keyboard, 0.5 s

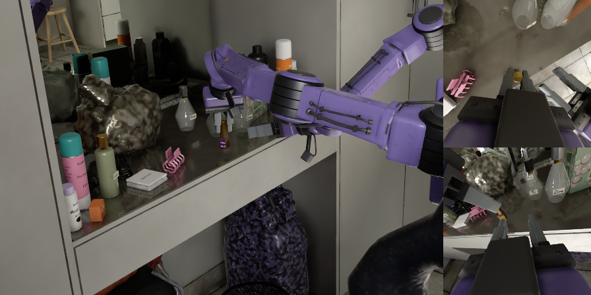R 55 598 1572, -86 27 44, 49 17 86, 45. L -33 574 1558, -5 90 44, 99 0 12, 19. Camera 786, -2 38 93, 100 7 0

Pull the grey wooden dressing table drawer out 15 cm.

R> d53 f16 w23 k8 e5 j17 z14 L> x19
